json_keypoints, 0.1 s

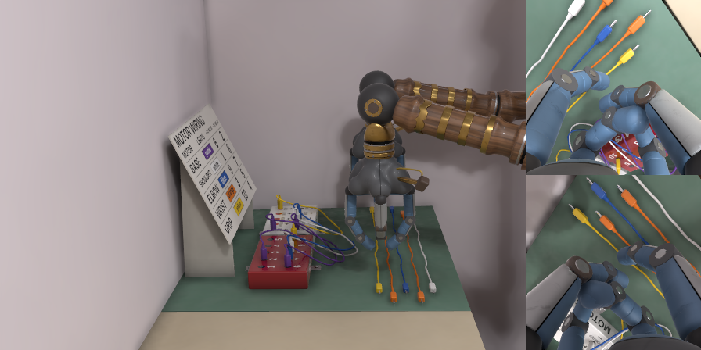R 474 -287 96, 0 -29 -96, 4 96 -29, 0, tips 0 12 159, 20 0 179, 0 -25 113, -20 1 178. L 481 111 97, 0 -2 -100, 1 100 -2, 0, tips 0 -11 160, 19 0 179, 0 25 113, -20 0 178. Base. Camera 522 1474 600, 14 -96 -25, -99 -12 -6
{"right": {"points": [473.8, -252.2, 210.7, 473.4, -296.3, 98.7, 474.1, -277.2, 92.9], "thumb": [0.0, 11.6, 158.7], "index": [19.7, 0.2, 178.9], "middle": [0.0, -24.7, 113.3], "ring": [-19.9, 0.6, 178.4]}, "left": {"points": [481.1, 113.3, 217.1, 481.4, 121.4, 96.9, 481.3, 101.4, 97.2], "thumb": [0.0, -11.0, 159.7], "index": [19.4, -0.3, 178.7], "middle": [0.0, 24.9, 112.6], "ring": [-20.4, 0.1, 178.5]}, "base": [0.0, 0.0, 0.000]}

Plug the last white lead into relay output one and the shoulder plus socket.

{"right": {"points": [439.1, -278.7, 195.6, 438.7, -324.6, 84.2, 439.0, -305.5, 78.2], "thumb": [0.0, 12.5, 158.1], "index": [19.7, 0.7, 178.8], "middle": [0.0, -25.6, 113.5], "ring": [-20.6, 1.0, 178.5]}, "left": {"points": [443.4, 120.6, 202.6, 443.6, 130.0, 82.5, 443.2, 109.6, 82.6], "thumb": [0.0, -12.4, 158.7], "index": [19.3, -0.4, 178.7], "middle": [0.0, 25.7, 112.9], "ring": [-20.3, 0.2, 178.5]}, "base": [0.0, -0.1, 0.000]}
